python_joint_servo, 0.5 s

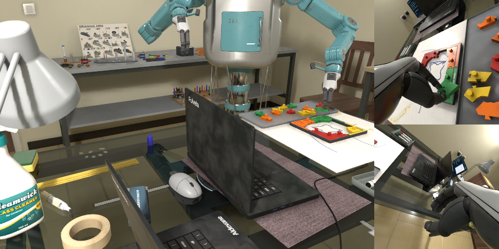R joints 36 46 -24 131 46 -94 33, 439 -229 290, 0 0 -100, 97 26 0, 31, tips 15 24 124, 24 70 125, 6 70 125. L joints -6 60 -18 108 37 -39 23, 391 371 62, -1 1 -100, -98 19 1, 2, tips 15 -33 124, 16 -57 126, 7 -44 71. Torso joints 363. Base. Camera 1711 6 469, -91 -16 -37, -17 99 -1
right.servo_j([0.625, 0.806, -0.411, 2.286, 0.796, -1.637, 0.569])
right.gripper.move(0.031)
right.move_thumb(0.015, 0.024, 0.124)
right.move_index(0.024, 0.070, 0.125)
right.move_middle(0.006, 0.070, 0.125)
left.servo_j([-0.109, 1.055, -0.319, 1.891, 0.643, -0.688, 0.400])
left.gripper.move(0.002)
left.move_thumb(0.015, -0.033, 0.124)
left.move_index(0.016, -0.057, 0.126)
left.move_middle(0.007, -0.044, 0.071)
torso.move(0.363)
base.move(0.000, 0.000, 0.000)

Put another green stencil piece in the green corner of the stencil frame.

right.servo_j([0.625, 0.807, -0.411, 2.285, 0.797, -1.636, 0.569])
right.gripper.move(0.032)
left.servo_j([0.364, 1.070, -0.622, 1.424, 1.632, -0.764, -0.924])
left.gripper.move(0.001)
left.move_thumb(0.015, -0.037, 0.123)
left.move_index(0.016, -0.053, 0.124)
left.move_middle(0.006, -0.043, 0.071)
